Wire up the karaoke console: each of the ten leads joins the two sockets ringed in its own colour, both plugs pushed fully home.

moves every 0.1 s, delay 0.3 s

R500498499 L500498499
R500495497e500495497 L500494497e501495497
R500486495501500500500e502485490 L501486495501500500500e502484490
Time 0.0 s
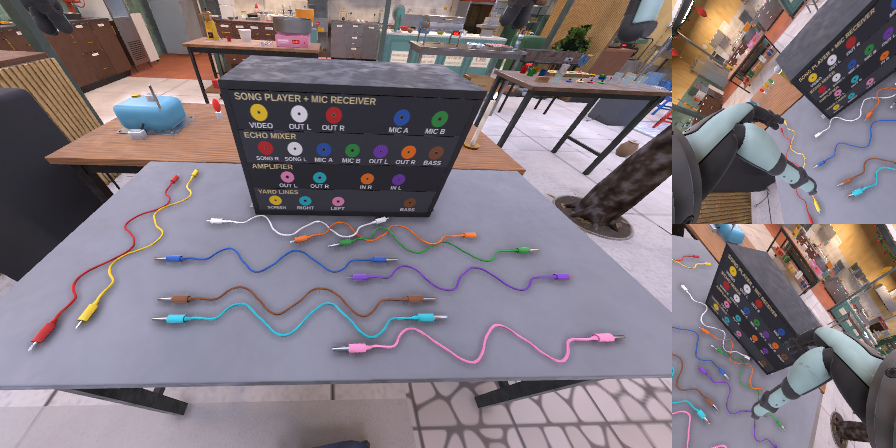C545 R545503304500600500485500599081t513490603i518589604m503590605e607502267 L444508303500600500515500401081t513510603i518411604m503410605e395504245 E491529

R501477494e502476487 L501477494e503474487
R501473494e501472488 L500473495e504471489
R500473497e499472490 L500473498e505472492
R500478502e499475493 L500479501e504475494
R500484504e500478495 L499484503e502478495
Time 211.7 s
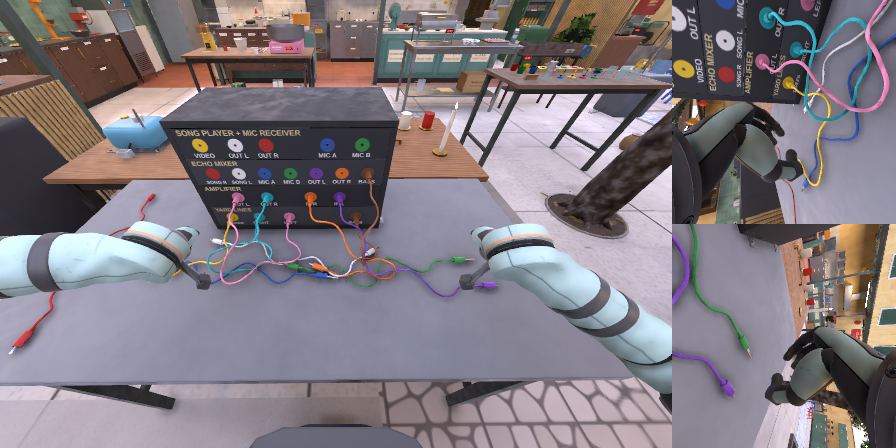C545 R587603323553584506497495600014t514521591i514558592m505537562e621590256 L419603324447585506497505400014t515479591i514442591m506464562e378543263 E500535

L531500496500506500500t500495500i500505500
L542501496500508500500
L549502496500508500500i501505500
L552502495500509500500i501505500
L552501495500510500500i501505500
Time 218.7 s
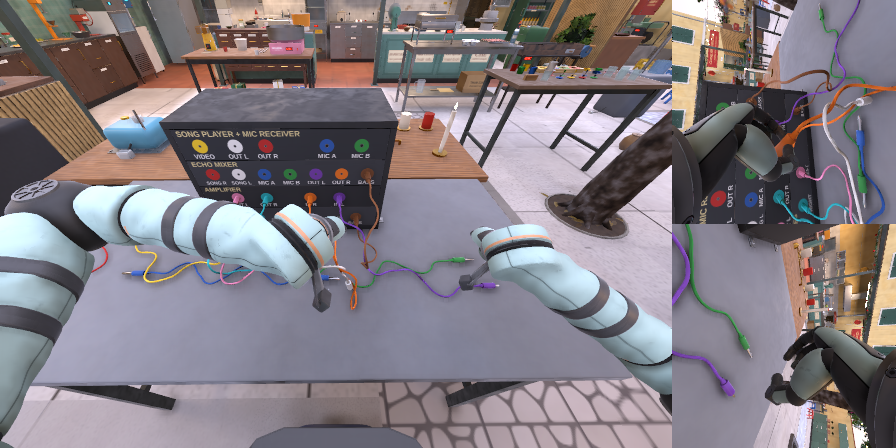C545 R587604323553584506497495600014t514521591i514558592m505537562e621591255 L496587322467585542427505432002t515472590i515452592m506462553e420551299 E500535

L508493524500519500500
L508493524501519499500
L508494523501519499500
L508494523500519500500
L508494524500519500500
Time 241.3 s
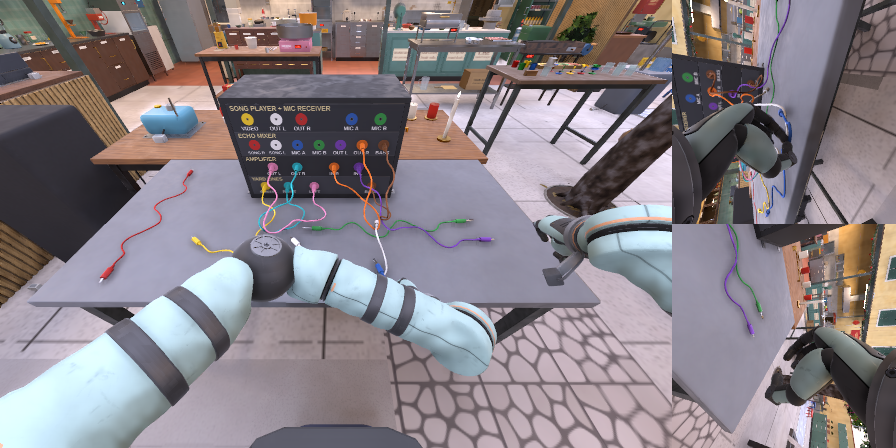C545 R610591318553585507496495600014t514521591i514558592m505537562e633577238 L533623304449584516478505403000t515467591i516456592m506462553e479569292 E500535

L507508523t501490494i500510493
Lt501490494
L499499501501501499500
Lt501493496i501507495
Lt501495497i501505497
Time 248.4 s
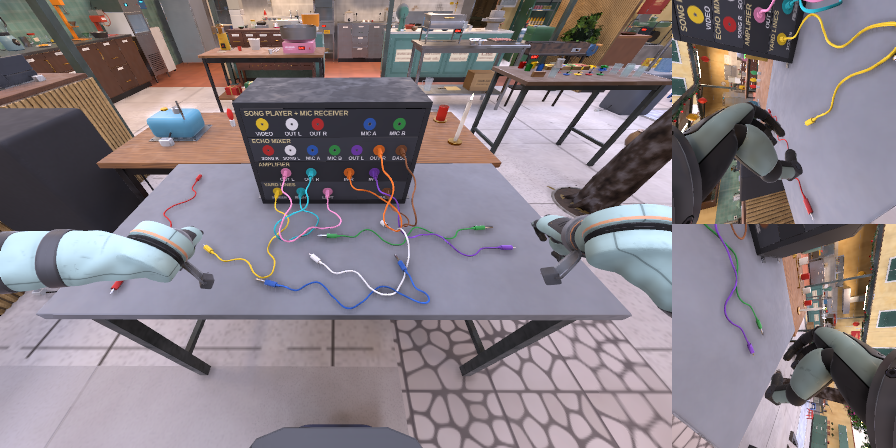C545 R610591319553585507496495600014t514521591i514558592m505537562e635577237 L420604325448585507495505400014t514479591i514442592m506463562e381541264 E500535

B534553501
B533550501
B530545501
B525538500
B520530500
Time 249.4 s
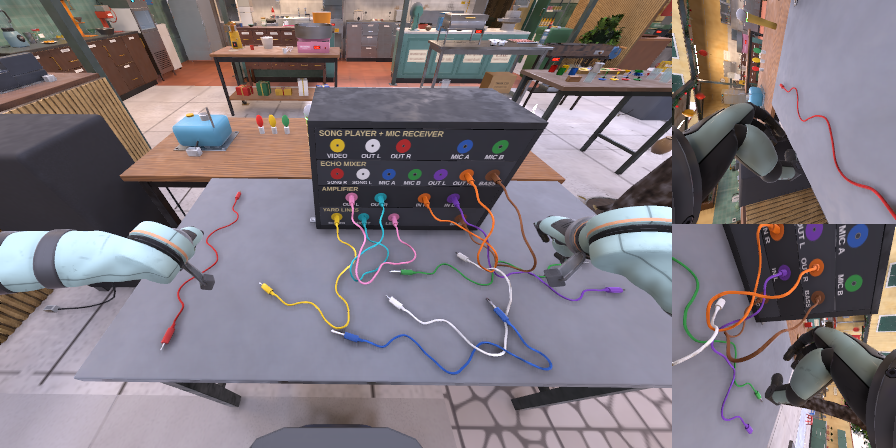C545 R611591317553584506496495600014t514521591i514558592m505537562e636577236 L421604324448585507495505400014t514479591i514442592m506463562e382541264 E500535

hold
hold
hold
hold
hold
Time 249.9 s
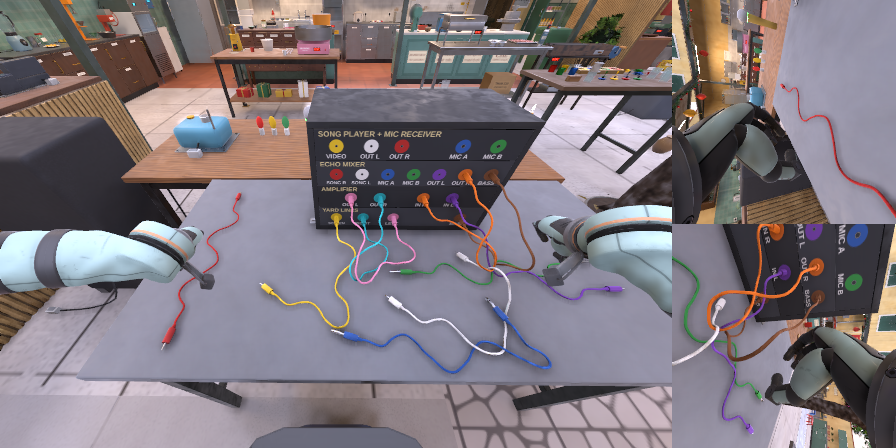C545 R611591318553585507496495600014t514521591i514558592m505537562e633577238 L421604325448585507495505400014t514479591i514442592m506463562e379541266 E500535

R500500497500495500500
R498501496500489500500
R497503495500485500500
R497504494500483500500
R498504494500482500500
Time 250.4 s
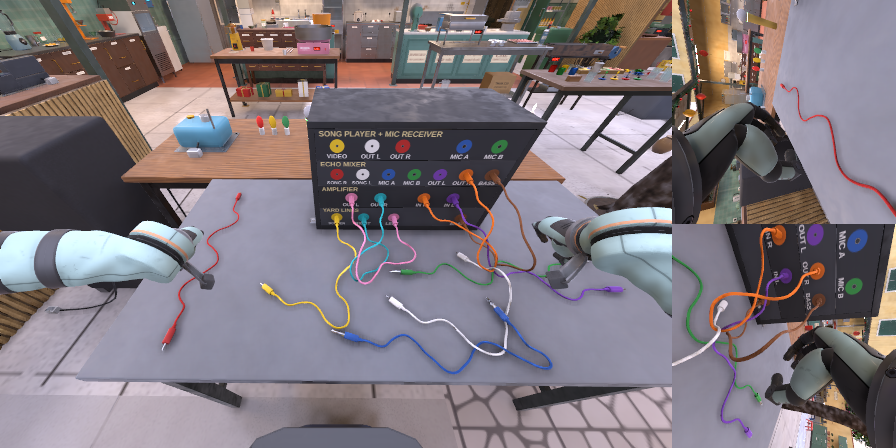C545 R611592318552585509491495599014t514521591i514558592m505537562e634578236 L421604324448585507495505400014t514479591i514442592m506463562e380541265 E500535

R498504494500482500500
R497504494500482500500e496514483
R497503494500482500500e495513485
R497503494500482500500
R498504494500482500500
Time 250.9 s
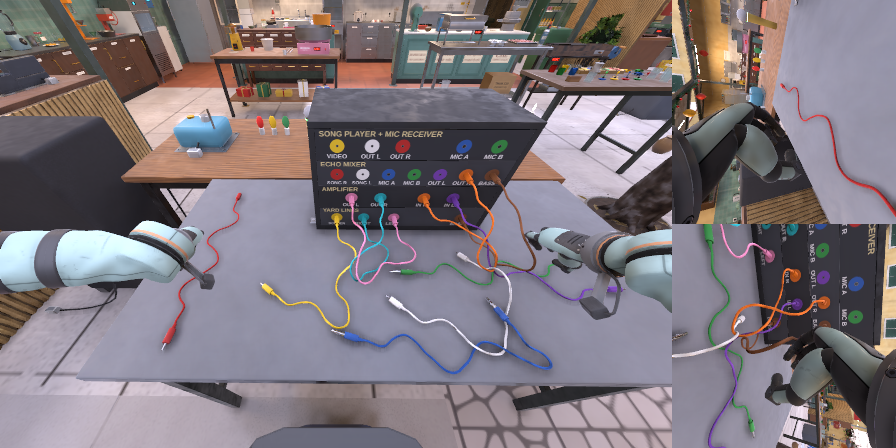C545 R609594316546585526459495591014t514521591i514558592m505537562e633584226 L421604324448585507495505400014t514479591i514442592m506463562e380541266 E500535

R498504495500481500500
R498504495500481500500
R498504494500482500500e497506495
R498504494500482500500
R498503495500482500500
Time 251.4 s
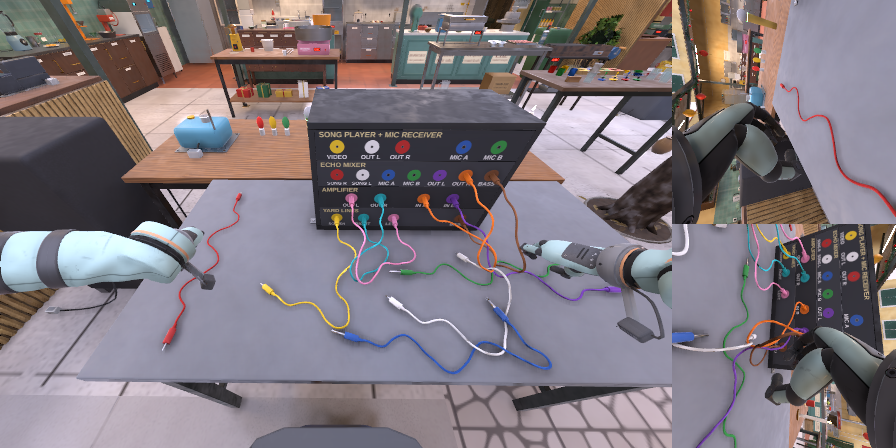C545 R607597314534585540430495571014t514521591i514558592m505537562e631589218 L421604325448585507495505400014t514479591i514442592m506463562e380541266 E500535

R497503495500482499500
R497504495500481499500
R498504495500481500500
R498504495500482500500
R498504495500482500500e500501508
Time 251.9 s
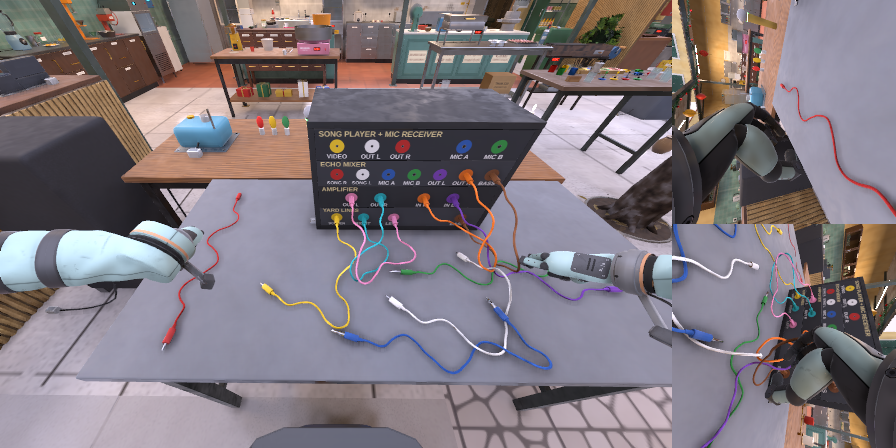C545 R605600311519585550410495543014t514521591i514558592m505537562e630590216 L421604325448585507495505400014t514479591i514442592m506463562e380541266 E500535

R498503495500482500500e500501509
R498503495500482500500
R498504496500482500500
R498504496499482500500
R498504495499482500500
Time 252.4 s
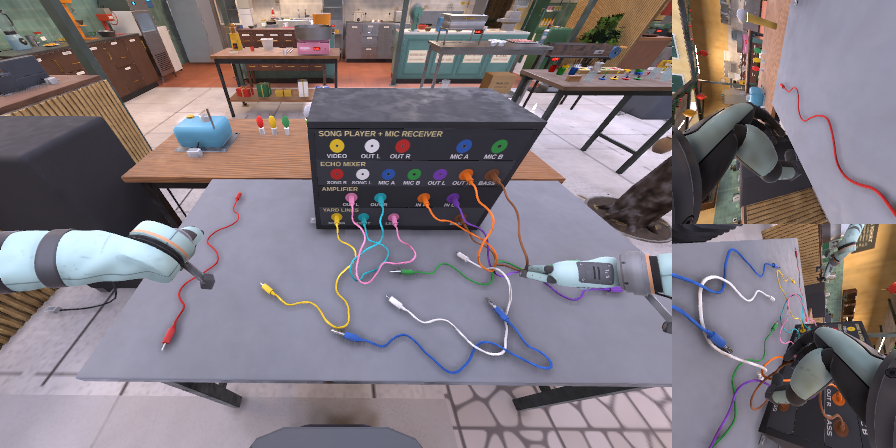C545 R604603309500584554401495509014t514521591i514558592m505537562e630590218 L421604324448585507495505400014t514479591i514442592m506463562e380541266 E500535

R497507494500483500500
R493520491500486500500
R490534488500490499500
R490535487500495499500
R492528489
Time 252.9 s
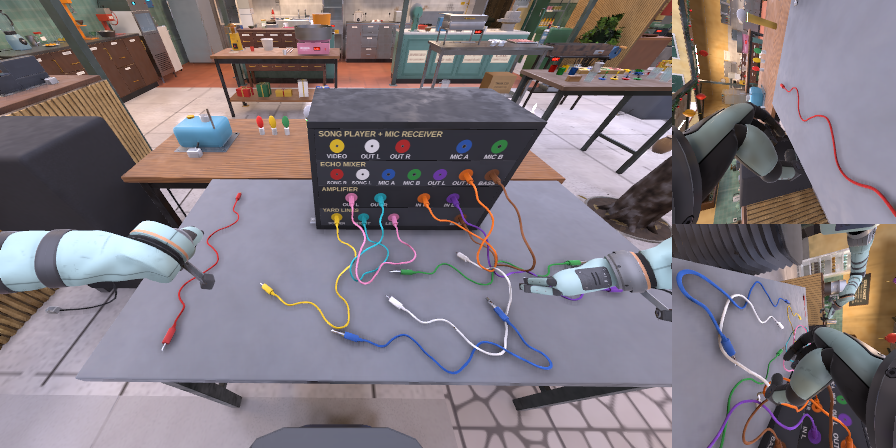C545 R602607307482585550403494475014t514521591i514558592m505537562e631588223 L421604324448585507495505400014t514479591i514442592m506463562e380541266 E500535

R495515494
hold
R500499499
hold
R500499499
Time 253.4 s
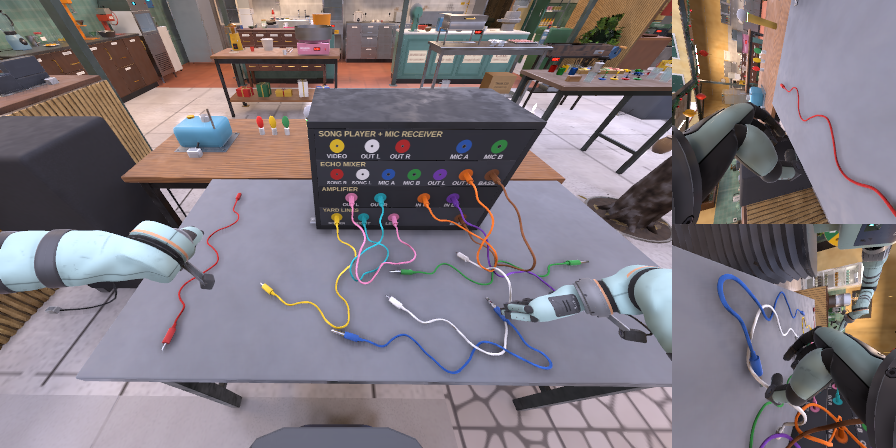C545 R598622302479585549405495469014t514521591i514558592m505537562e627596220 L421604324448585507495505400014t514479591i514442592m506463562e380541266 E500535

R500503499497502499500
R499508498494503499500
R498513498494504498500
R499516498494504498500e496507502
R499515498
R499513499
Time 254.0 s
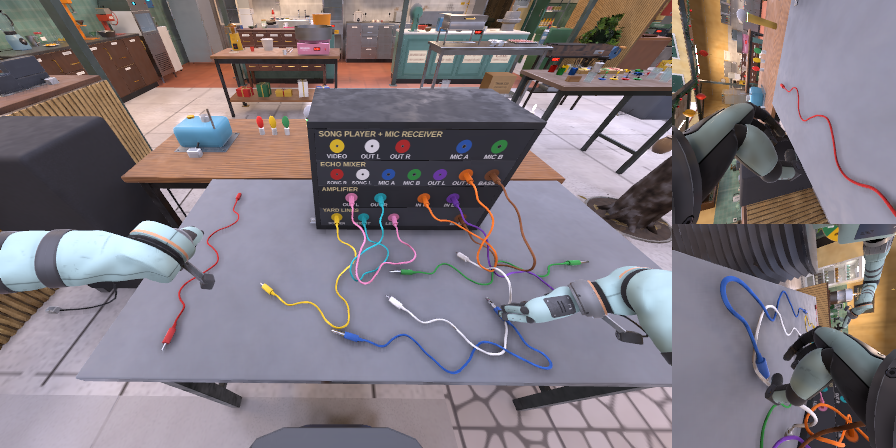C545 R598625302482588545404494472014t514521591i514558592m505537562e627596220 L421604324448585507495505400014t514479591i514442592m506463562e380541266 E500535

R500507499
hold
hold
Rt500502500i500497500
Rt500504500i500495500
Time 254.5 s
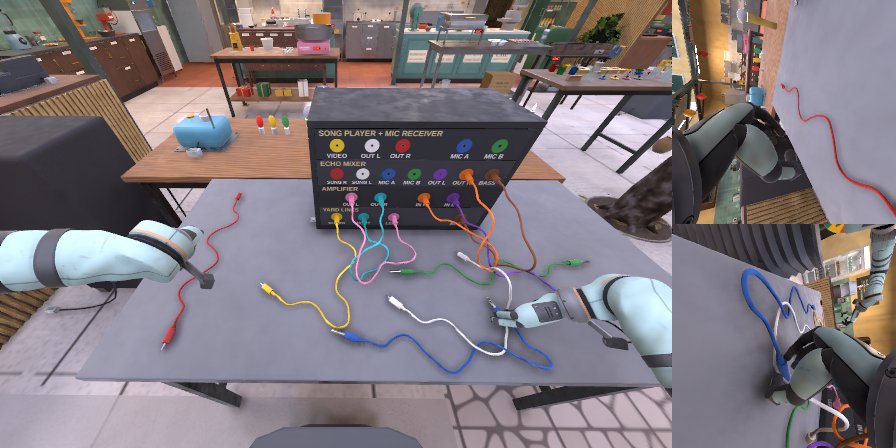C545 R598632301484590541403494475014t514521591i514558592m505537562e625599220 L421604324448585507495505400014t514479591i514442592m506463562e380541265 E500535

Rt500504500
Rt500504500i501495500
Ri501495500
Ri500497500
Rt500502500i500501500
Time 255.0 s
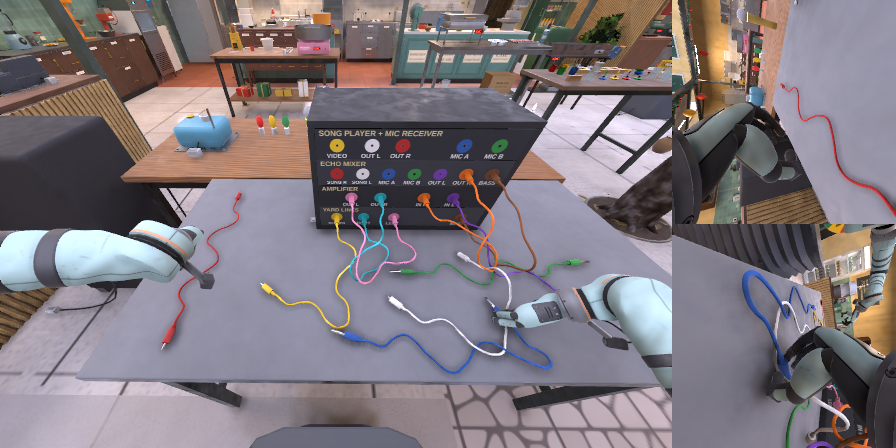C545 R598632301484590541403494475009t514524591i515554592m505537562e625599220 L421604324448585507495505400014t514479591i514442592m506463562e380541265 E500535

Rt500503499
Rt500504499i500501499
hold
Rt500504500
hold
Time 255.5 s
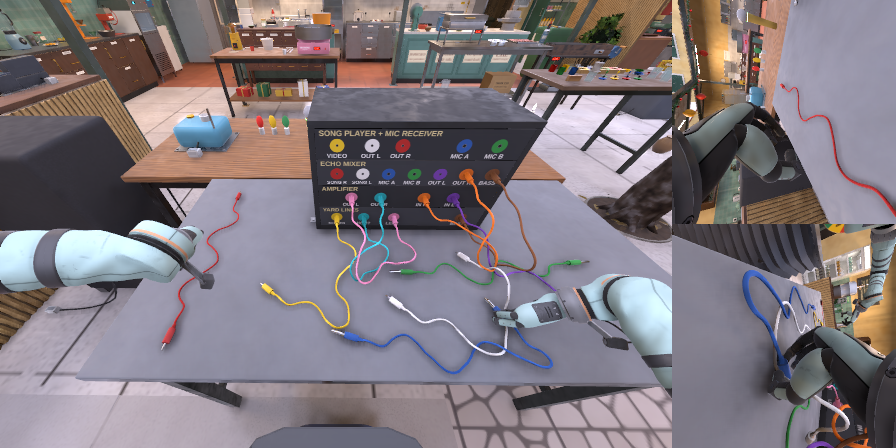C545 R598632301484590541403494475006t514526591i515554592m505537562e625599220 L421604324448585507495505400014t514479591i514442592m506463562e380541266 E500535

hold
Rt501504499
hold
hold
Rt500504499i500499500
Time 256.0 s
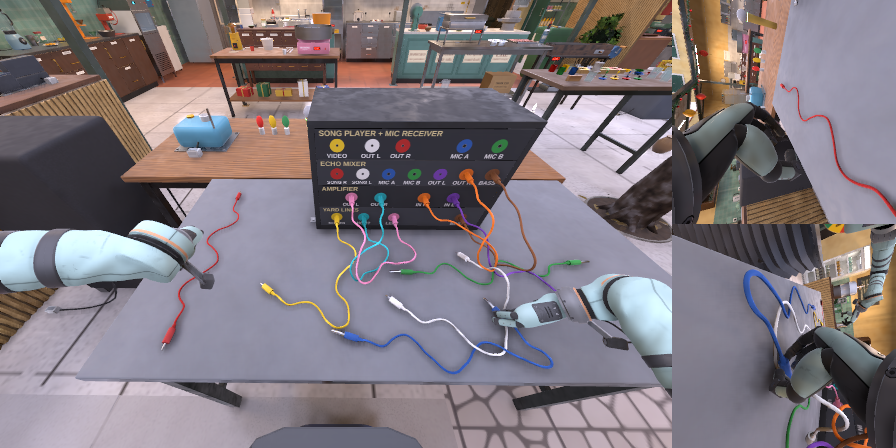C545 R598632301484590541403494475004t514529592i515554592m505537562e625599220 L421604324448585507495505400014t514479591i514442592m506463562e380541265 E500535

hold
hold
Rt500504499i500499500
Rt500504499
hold
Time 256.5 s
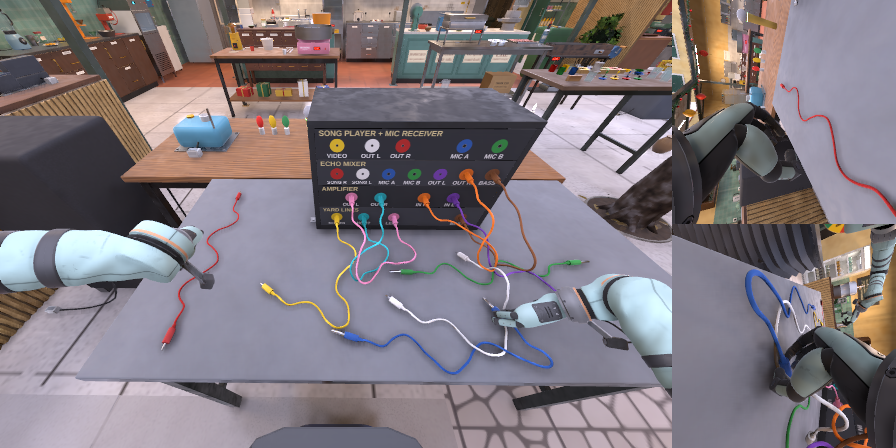C545 R598632301484590541403494475003t514530592i515555592m505537562e625599220 L421604324448585507495505400014t514479591i514442592m506463562e380541265 E500535

Rt501501498i501497499
Rt501504496i501494497m500500499
Rt501507495i501492496m500500497
Rt501508495i501492496
Rm500500497
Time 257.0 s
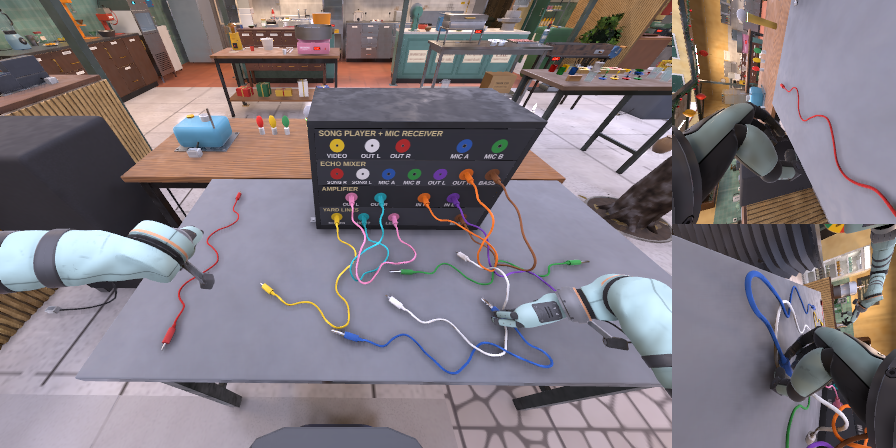C545 R598632301484590541403494475003t514530592i515555592m505537562e625599220 L421604324448585507495505400014t514479591i514442592m506463562e380541265 E500535

Ri501494498m500500497
hold
Rm500500497
hold
R500497499t501508496i501492496m500500498
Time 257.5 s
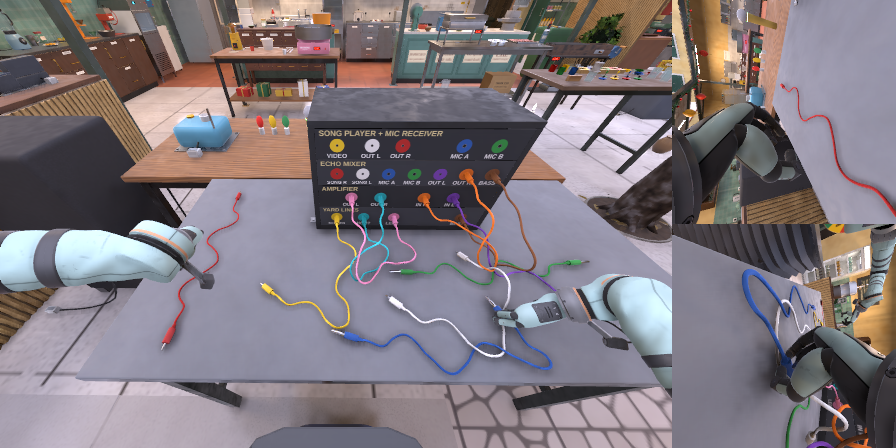C545 R598632301484590541403494475000t515532589i515552591m505537558e625599220 L421604324448585507495505400014t514479591i514442592m506463562e380541265 E500535

R500485499502501500500t502513493i503486493m500500498
R499472499505501501500t503516490i504484490
R498464499506500502500i503484490m500501498
R497458502506501502500t503516491
R494455507504502501500i503487492
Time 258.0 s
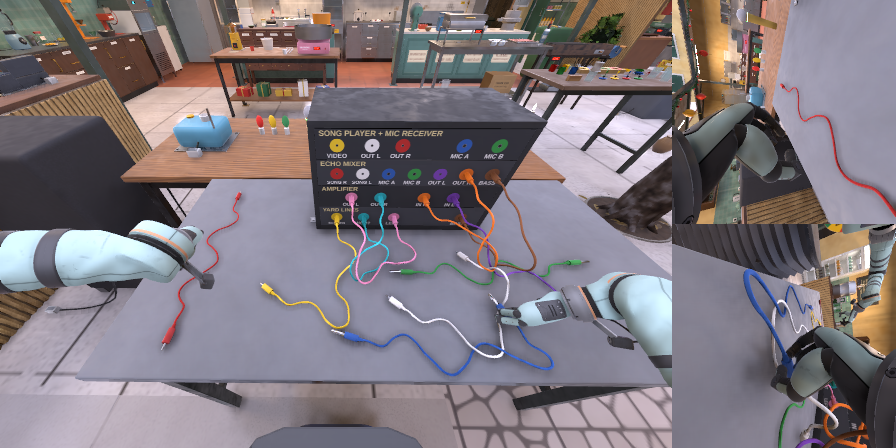C545 R598628301484589543403495476000t515534589i516552591m505537555e625598219 L421604324448585507495505400014t514479591i514442592m506463562e380541265 E500535

R490452511502502501500t501514491
R488451513t501515491i502487492e510479522
R487452514501502500500t501516489i503487492
R487452515501503500500
R486452514
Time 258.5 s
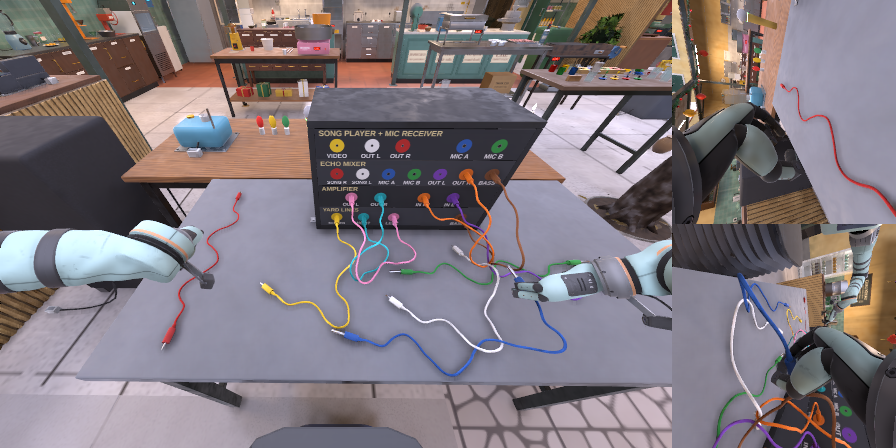C545 R595604305484585550403495478000t517537589i516546589m505538551e631589222 L421604324448585507495505400014t514479591i514442592m506463562e380541266 E500535

R482455516500502501500
R477459519500504501500
R469468521501504500500t502517488i503486491
R462479523501504500500
R457490524501505501500
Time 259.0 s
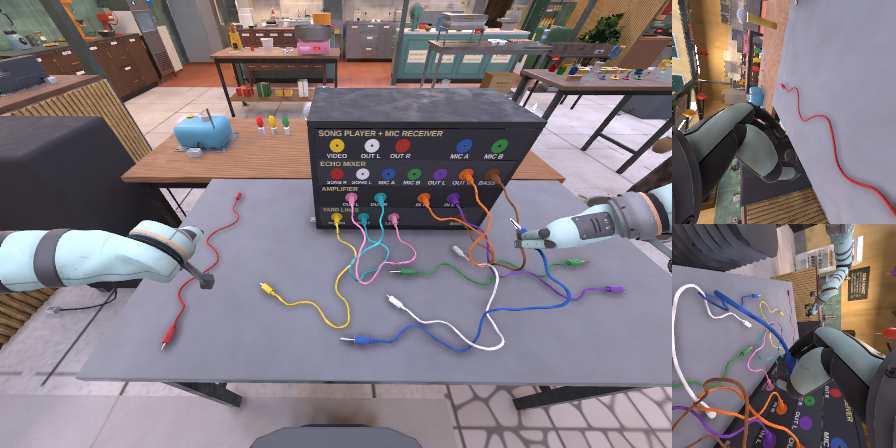C545 R586579315486585551402495482000t517537589i516546590m505538552e635574235 L421604324448585507495505400014t514479591i514442592m506463562e380541266 E500535

R455498524501505501500t502517487i504485490e483507540
R454501524501505501500
R454503524501504501500
R454504523501504500500t502518487
R454504523501505500500
